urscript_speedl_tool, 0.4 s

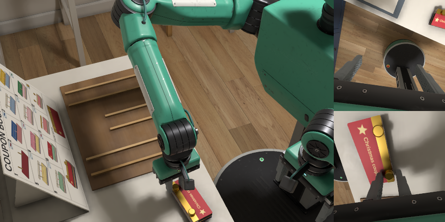R 22 1015 636, -1 100 1, -89 0 -45, 27. L 282 826 492, 0 100 0, -55 0 84, 110. Base. Camera 1059, 0 75 66, 100 0 0

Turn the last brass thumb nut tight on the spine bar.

speedl(in_tool([0.000, -0.001, 0.000, 0.01, 0.02, -2.16]), a=5) # right
rq_move(193) # right
speedl(in_tool([0.000, 0.000, 0.000, 0.00, 0.00, 0.00]), a=5) # left
rq_move(0) # left
set_base([0.000, 0.000, 0.000])
